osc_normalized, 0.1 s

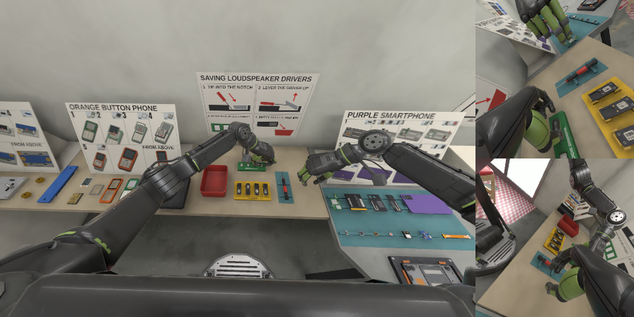R 395 -256 100, 1 0 -100, 2 100 0, 24, tips 15 27 125, 24 66 125, 6 66 126, -10 40 66, -21 39 60. L 512 -100 30, 1 0 -100, -8 100 0, 6, tips 18 -32 106, 19 -61 108, 6 -44 64, -10 -42 57, -22 -41 52. Base. Camera 99 -1 604, 62 2 -79, 3 -100 0

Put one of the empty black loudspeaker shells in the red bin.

[0.000, 0.000, 0.000, 0.000, 0.000, 0.000, 0.50, 0.000, 0.000, 0.000, 0.000, 0.000, 0.000, 0.000, 0.000, 0.000, 0.000, 0.000, 0.000, 0.000, 0.000, 0.000, -0.140, -0.005, -0.001, 0.000, 0.000, 0.000, 0.84, 0.000, 0.000, 0.000, 0.000, 0.000, 0.000, 0.000, -0.002, 0.007, 0.000, 0.000, 0.000, 0.000, 0.000, 0.000, 0.000, 0.000, 0.000]
